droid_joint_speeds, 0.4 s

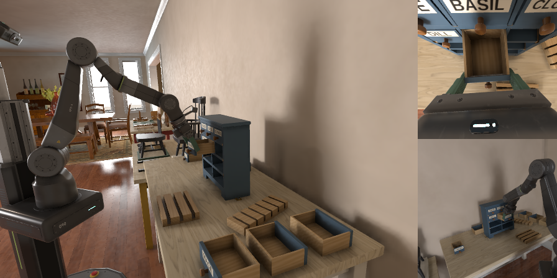R joints -43 30 86 2 38 -5, 518 347 999, 30 31 -90, 73 -69 0, 88. Torso joints 431. Base. Camera 975 -555 1252, -38 90 -21, 93 38 -4

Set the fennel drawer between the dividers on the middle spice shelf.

[-0.06, 0.08, -0.10, -0.13, 0.04, 0.29, 0.29, 0.000, 0.000, 0.000, 0.000]
